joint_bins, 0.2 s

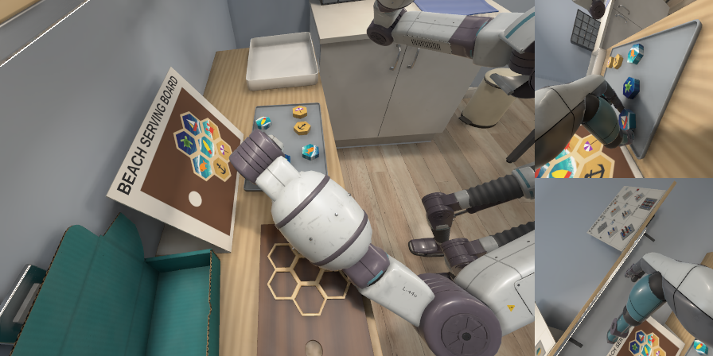R joints 105 56 -22 133 -144 77 -47, 679 -237 489, 74 67 3, 66 -74 11, 119, tips 21 -14 152, 30 130 154, 6 130 155. L joints 102 25 -46 82 90 -80 -80, 868 2 26, 45 -23 -86, 44 90 -1, 28, tips 21 -24 153, 22 -90 155, 9 -54 91. Torso joints 292. Camera 771 471 571, 10 -61 -78, -99 -2 -11

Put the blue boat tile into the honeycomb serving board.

128 128 128 128 128 128 128 255 128 128 128 128 128 128 128 128 128 128 128 128 128 128 128 128 27 128 126 128 128 129 128 128 127 127 128
